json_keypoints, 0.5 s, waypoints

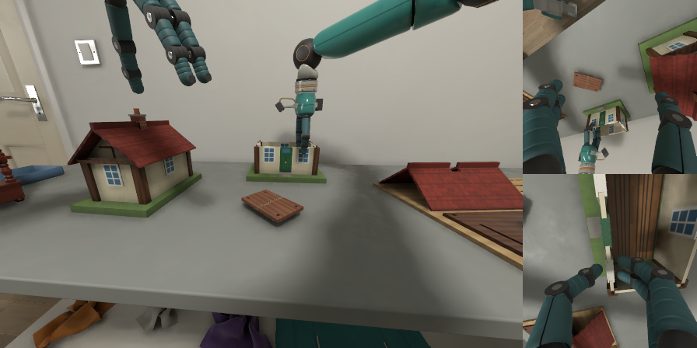R 435 -531 103, 0 -5 -100, 60 -80 4, 20, tips 0 -19 146, 12 18 147, -12 18 147. L 441 -160 238, 4 -25 -97, 99 17 0, 126, tips 0 75 145, 12 -74 147, -12 -74 147. Base. Head -46 18. Camera 160 -67 187, 66 -68 -31, -72 -70 0
{"right": {"points": [435.2, -524.9, 222.5, 423.1, -515.4, 101.8, 447.1, -547.3, 103.5], "thumb": [0.0, -18.9, 145.6], "index": [11.5, 18.0, 146.8], "middle": [-11.5, 18.3, 146.8]}, "left": {"points": [435.4, -129.9, 354.4, 512.8, -147.7, 238.5, 368.7, -172.1, 238.1], "thumb": [0.0, 75.1, 145.4], "index": [11.5, -74.0, 146.6], "middle": [-11.5, -74.0, 146.6]}, "base": [0.0, 0.0, 0.000], "head": [-0.800, 0.314]}

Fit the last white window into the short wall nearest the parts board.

{"right": {"points": [440.7, -560.3, 262.5, 427.3, -552.9, 141.8, 455.9, -580.7, 143.5], "thumb": [0.0, -18.1, 145.6], "index": [11.5, 17.3, 146.8], "middle": [-11.5, 17.6, 146.7]}, "left": {"points": [435.4, -129.9, 354.3, 512.8, -147.7, 238.4, 368.8, -172.0, 238.0]}, "base": [-0.7, -0.2, -0.001], "head": [-0.797, 0.314]}
